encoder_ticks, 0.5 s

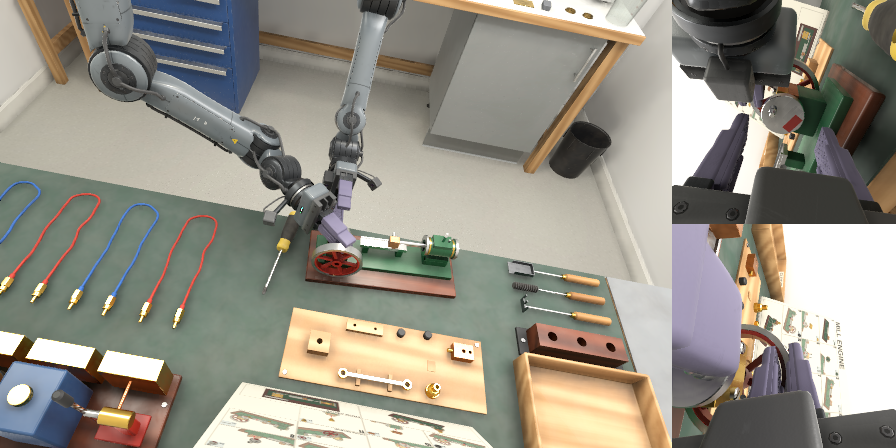R joints 9 4 -92 65 52 4 -69, 335 162 117, 79 60 -12, 1 17 98, 10. L joints -41 3 -11 77 3 54 -88, 229 169 71, 99 -16 0, -1 -9 -100, 64. Torso joints 752. Base. Camera 777 13 768, -59 16 -79, 10 99 13
2149,2095,1000,2792,2642,2092,1261,10,1581,2086,1918,2930,2082,2658,1051,64,752,0,0,2048

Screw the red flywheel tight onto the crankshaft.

2147,2098,999,2796,2643,2093,1259,25,1582,2087,1917,2932,2084,2653,1047,64,752,0,0,2048
